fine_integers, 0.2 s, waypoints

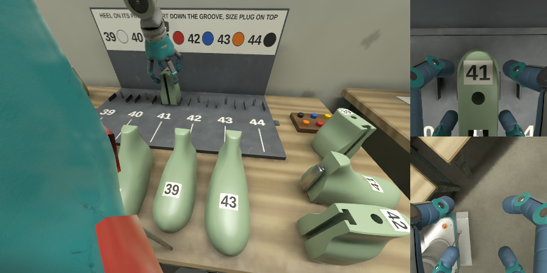R 383 -325 225, 31 -1 -95, -72 -66 -23, 65, tips 0 -40 123, 39 0 123, 0 39 123, -39 0 123. L 358 552 118, 25 24 -94, 97 -5 25, 67, tips 0 40 123, 40 0 123, 0 -40 123, -40 0 123. Base. Head 51 43. Camera 128 65 311, 46 57 -68, 78 -63 0
38280,-32469,22505,-27209,12398,-4457,6542,0,-3950,12302,3926,0,12307,0,3932,12306,-3926,0,12307,35805,55216,11803,21998,21661,5543,6654,0,3955,12253,3958,0,12274,0,-4038,12296,-3984,0,12293,0,0,0,8902,7494

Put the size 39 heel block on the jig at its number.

38300,-32478,22503,-27209,12398,-4455,6609,0,-3938,12301,3960,0,12311,0,3961,12311,-3960,0,12311,35892,54936,14179,21995,21659,5553,6675,0,3968,12257,4008,0,12278,0,-3987,12299,-3986,0,12295,0,0,1,8895,7494
